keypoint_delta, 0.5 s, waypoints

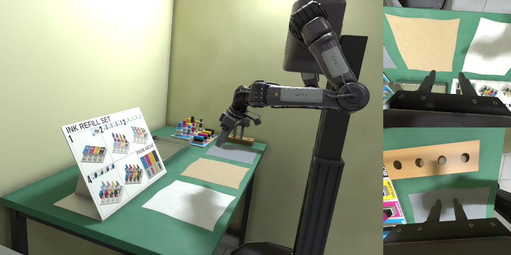R 305 439 1591, 0 100 0, 93 0 -38, 28. L 147 328 1102, -31 94 14, -40 0 -92, 55. Base. Camera 499, 2 25 97, 100 -9 0

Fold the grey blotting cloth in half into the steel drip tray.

R503501500500499499500499500 L494548580564522507492491516 B500500500
